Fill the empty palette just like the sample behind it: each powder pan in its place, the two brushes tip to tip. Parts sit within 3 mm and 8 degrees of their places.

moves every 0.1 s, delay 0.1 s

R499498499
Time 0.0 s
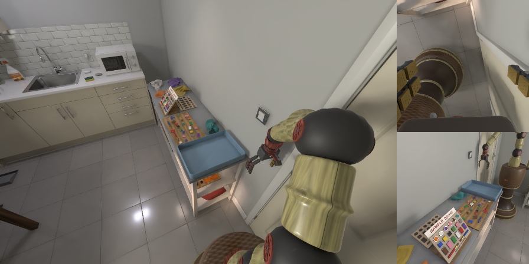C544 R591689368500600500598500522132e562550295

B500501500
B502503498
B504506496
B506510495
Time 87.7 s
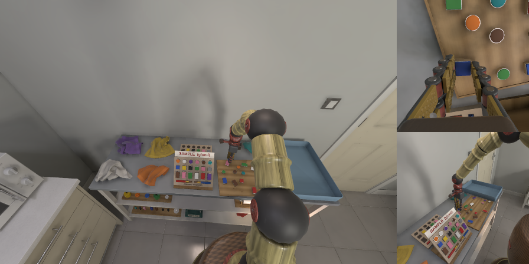C544 R556718406501600500479500402025e552575330

R450499523
R449498522501498501500
R449499521500497500500
R449499520500497500500
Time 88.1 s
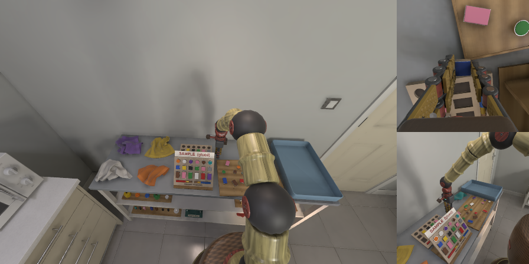C544 R535718416501600500483500401025e541580335

R449499519500497501500
R449500518501498501500
R449500517501498501500
R448500516501497501500
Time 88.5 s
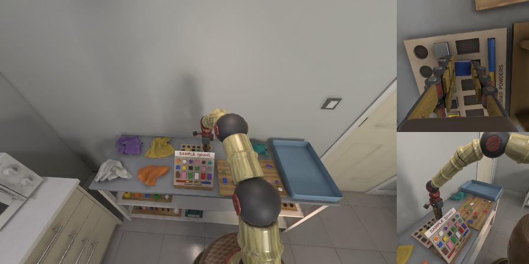C544 R511719425501600499487500401025e527588341

R448500515501497501500
R448501514501497501500
R449502513
R451503511500498501500
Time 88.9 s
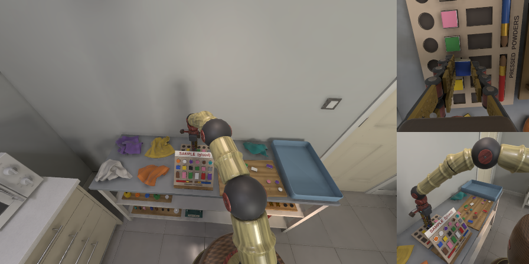C544 R489720432501600500491500400025e516598344

R456504509500498501500
R466504507501498501500
R476502504
R489500502
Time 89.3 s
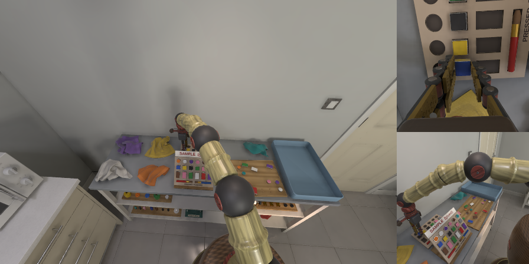C544 R474722435500600500493500400025e509607346

hold
hold
R501498499
R501499498500499500500
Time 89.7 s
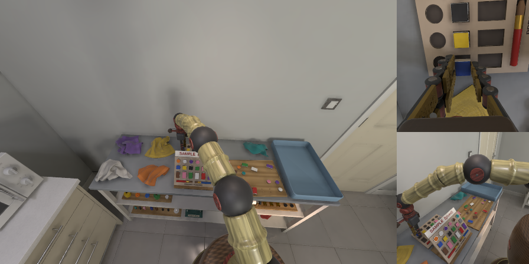C544 R473722436500600500493500400025e508607346

R501504498
R503509499
R503511499
R502508499
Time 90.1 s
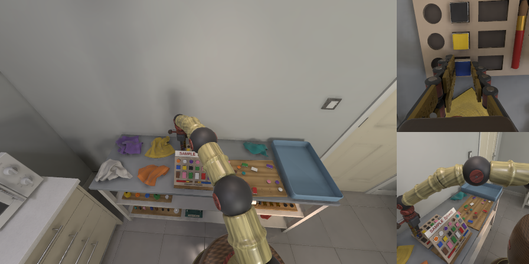C544 R473725435500600500494500400025e508609347

R501503499
hold
hold
hold
hold
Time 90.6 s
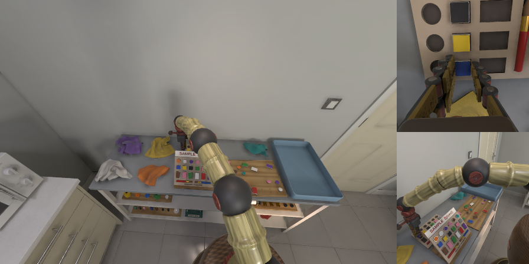C544 R473727435500600500494500400025e508610347

R502499499
R503498499
hold
hold
R502498498500500500510
R502498498500500500509
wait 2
